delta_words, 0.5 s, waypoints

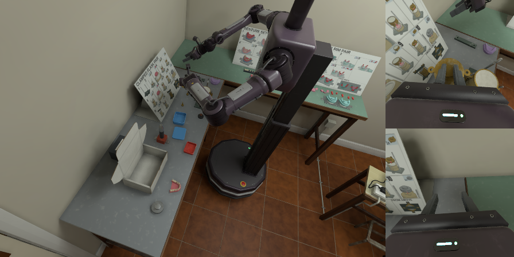R 21 882 1357, -74 65 19, 25 0 97, 59. L 35 867 1064, -7 65 76, 100 0 9, 17. Base. Camera 1039, 7 78 62, 100 -8 0

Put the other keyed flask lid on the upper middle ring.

R right 1 L right 91 away 17 cw 18 close 17 B500500500
